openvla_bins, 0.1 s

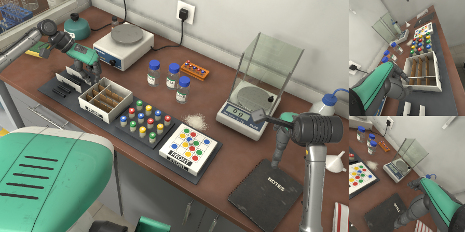R 258 72 741, -7 65 76, 30 -71 64, 96, tips 15 -12 123, 21 106 124, 4 106 125, -13 107 122, -28 104 102. L -294 -131 1057, 2 69 72, -100 -2 5, 4, tips 15 -33 124, 15 -61 126, 7 -43 70, -10 -39 64, -22 -40 58. Base. Camera 1724, 8 -65 -76

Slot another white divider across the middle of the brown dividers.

128 128 128 128 128 128 255 128 128 128 128 128 128 128 128 128 128 128 128 128 128 128 115 124 131 130 108 109 10 128 128 128 128 128 128 128 128 129 128 127 129 128 128 128 128 128 128
